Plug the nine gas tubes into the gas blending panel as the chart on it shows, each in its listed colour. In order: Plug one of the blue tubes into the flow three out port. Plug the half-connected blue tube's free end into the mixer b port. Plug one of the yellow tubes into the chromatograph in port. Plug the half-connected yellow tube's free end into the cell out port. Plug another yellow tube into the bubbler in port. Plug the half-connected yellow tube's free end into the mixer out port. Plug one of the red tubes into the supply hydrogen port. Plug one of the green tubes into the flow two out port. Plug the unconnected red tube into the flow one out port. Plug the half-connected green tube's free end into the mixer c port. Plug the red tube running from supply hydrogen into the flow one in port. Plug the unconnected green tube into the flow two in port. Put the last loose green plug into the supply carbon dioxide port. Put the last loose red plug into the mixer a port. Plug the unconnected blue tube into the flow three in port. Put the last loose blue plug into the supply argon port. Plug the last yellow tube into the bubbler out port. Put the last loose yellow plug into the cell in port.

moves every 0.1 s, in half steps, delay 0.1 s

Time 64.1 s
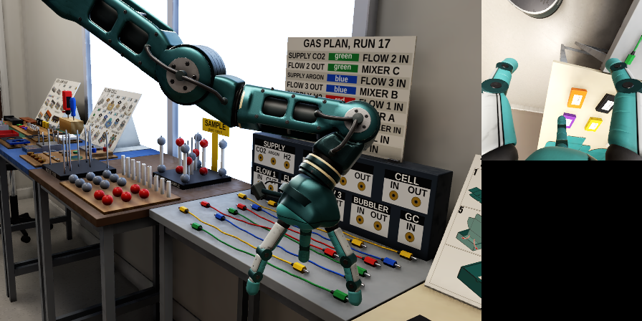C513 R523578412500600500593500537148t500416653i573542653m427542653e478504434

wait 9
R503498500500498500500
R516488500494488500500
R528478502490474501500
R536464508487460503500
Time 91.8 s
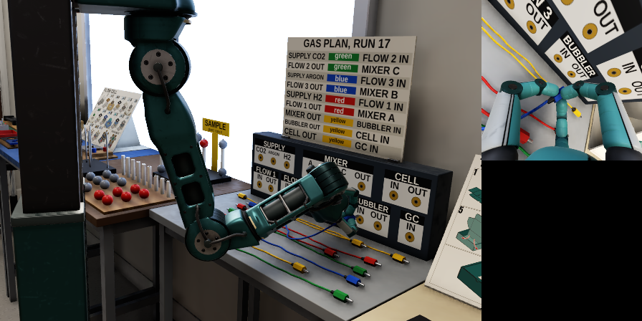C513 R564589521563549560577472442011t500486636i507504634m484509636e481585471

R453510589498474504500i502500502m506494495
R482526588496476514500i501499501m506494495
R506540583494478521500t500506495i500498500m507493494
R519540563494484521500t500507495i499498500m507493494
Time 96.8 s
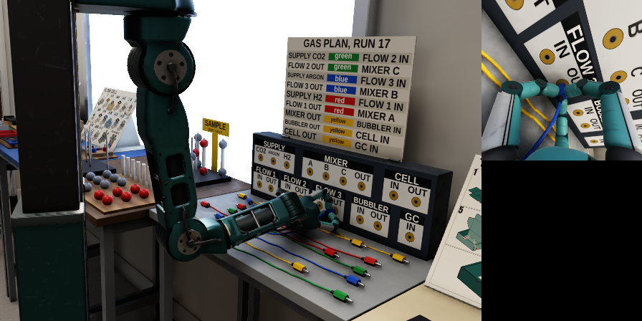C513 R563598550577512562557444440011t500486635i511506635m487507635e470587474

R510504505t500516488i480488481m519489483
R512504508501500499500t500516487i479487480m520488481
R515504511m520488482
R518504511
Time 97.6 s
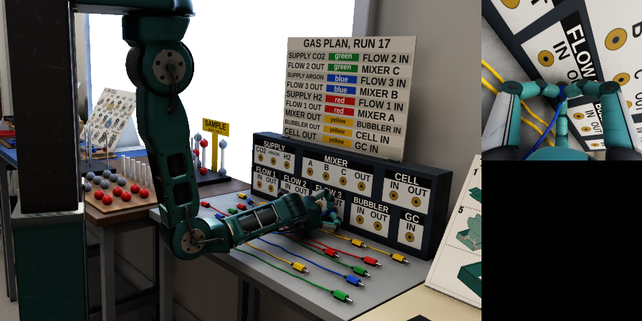C513 R564598552578510562556444439011t500487635i511506634m487507635e471587475

R504502502500500500500t500499500i500500501m500500501
R501502499t500498500i501500500m499501500
R501502499t500498500i502501500m498501500
R500500497t500498500m498501500
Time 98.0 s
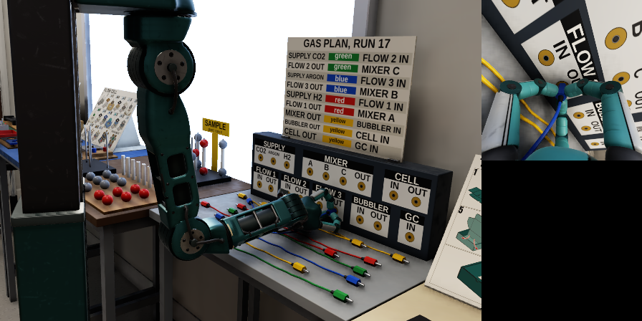C513 R564599551578510562556444439014t500484635i512507635m487508635e471587474

Rt500494500i505503500m495503500
R499500499t500492501i507504501m495503501
Rt500494501m495503501
hold
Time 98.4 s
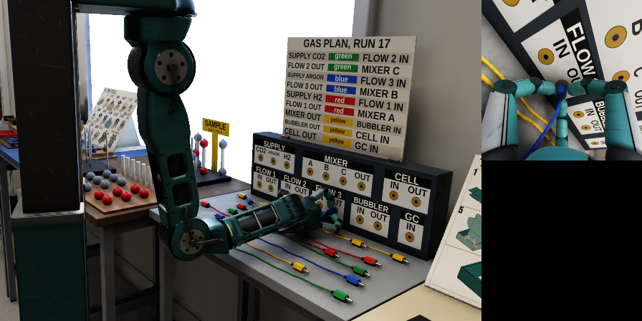C513 R564599551578510562556444439027t500477636i518511636m482511636e470587474

hold
R485498489t500498500i502501500m498501500
R470494476t500495500i504502500m496503500
R464492471
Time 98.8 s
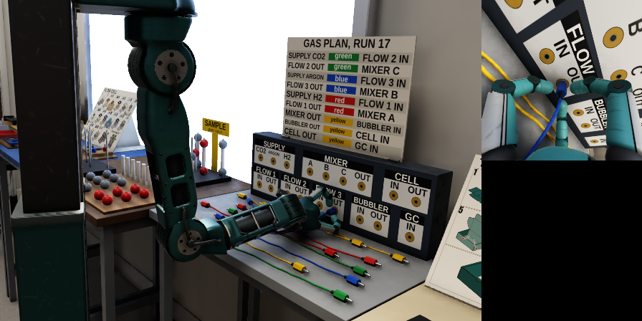C513 R561598549578511562556444439033t500475636i521512636m479512636e467587472

R465488472t500497500
R469482474
R472476477
R468466482497498503500
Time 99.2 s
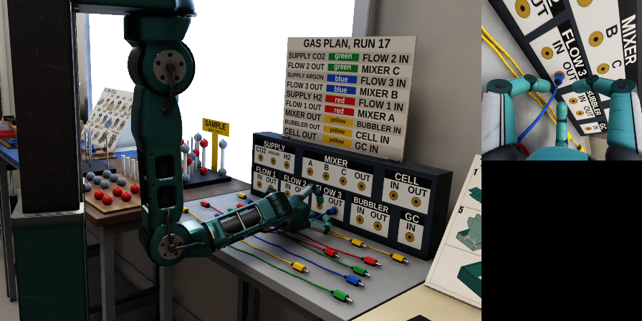C513 R554594543578511562556444439039t500472636i523514636m476514636e460588468

R464454492493496507500
R451444517488492513500
R438444542482490519500
R434452558477488523500
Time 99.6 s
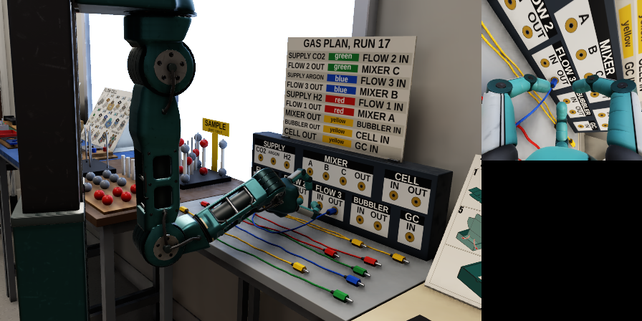C513 R543583546573523564564444447039t500472636i524514636m476514636e460588469

R433464570476488524500
R433476578477486526500
R433486581477486526500
R434496582477486526500
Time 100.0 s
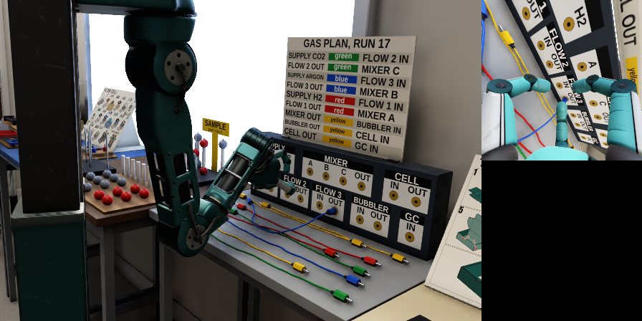C513 R528579562561547564578450463039t500472636i524514636m476514636e473586482

R433504584477486526500
R431514579477486526500
R433524575477486523500
R439538570479486521500
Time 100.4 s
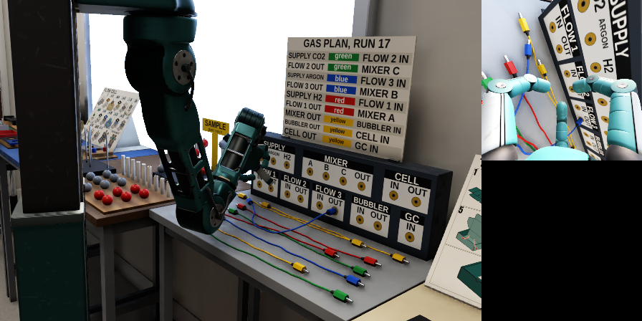C513 R513582579544567559589460479039t500472636i524514636m476514636e478580499

R447550561483488520500
R470552545489494515500
R493546528
R503528513
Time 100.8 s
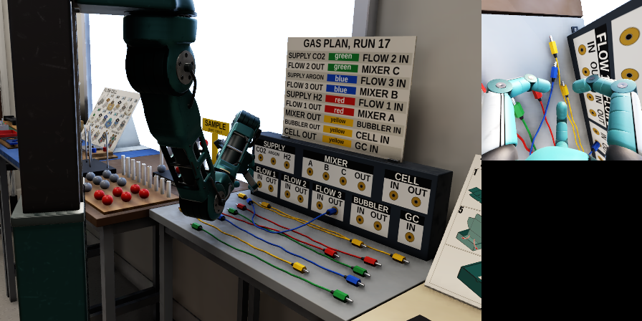C513 R506593589534577554594468487039t500472636i524514636m476514636e478577505

R503510503500498500500
hold
hold
hold
R506510510
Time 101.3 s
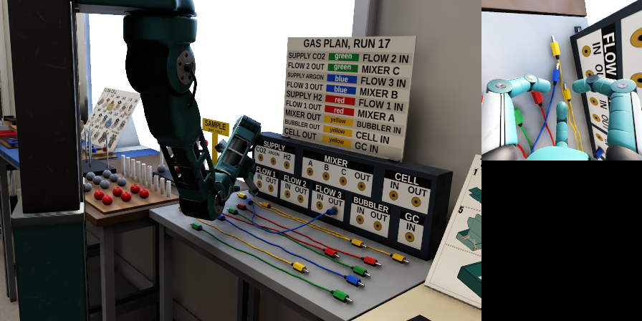C513 R506594590534577554594468488039t500472636i524514636m476514636e478577505

R514522519
R518532524500502500500
R518538527
R516536524501502501500
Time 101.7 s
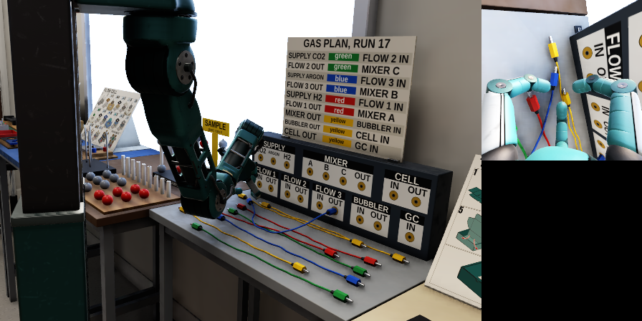C513 R509600594534577554594468487039t500472636i524514636m476514636e479576507

R512532516
R508524512
R505518509
hold
